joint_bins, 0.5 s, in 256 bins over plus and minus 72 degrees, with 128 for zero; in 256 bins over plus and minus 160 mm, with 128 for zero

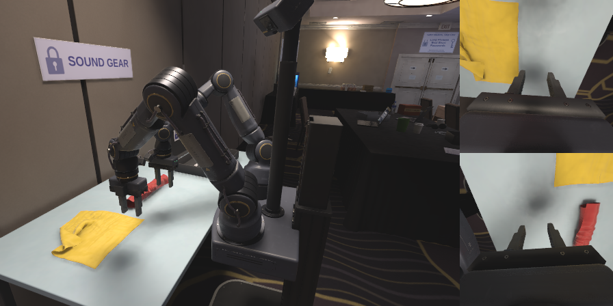R joints -33 41 -1 97 -20 55 -44, 423 9 152, 0 0 -100, 100 1 0, 45. L joints 11 23 16 110 -33 54 -65, 421 224 152, 0 0 -100, -100 -1 0, 45. Torso joints 503. Base. Camera -75 802 615, 25 -91 -33, -96 -28 4

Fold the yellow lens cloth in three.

128 127 128 129 128 128 128 104 128 127 128 129 128 128 128 105 128 203 194 130
